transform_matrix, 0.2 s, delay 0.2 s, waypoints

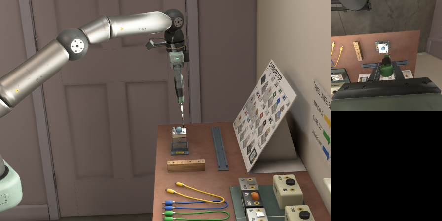R 748 -42 250, 6 0 -100, 56 83 3, 32. Base. Camera -308 -1557 845, 51 78 -35, 82 -56 -5
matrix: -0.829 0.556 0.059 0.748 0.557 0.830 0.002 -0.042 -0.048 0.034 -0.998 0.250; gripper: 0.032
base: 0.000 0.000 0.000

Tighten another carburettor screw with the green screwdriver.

matrix: -0.044 0.997 0.059 0.750 0.999 0.044 0.000 -0.042 -0.003 0.058 -0.998 0.244; gripper: 0.026
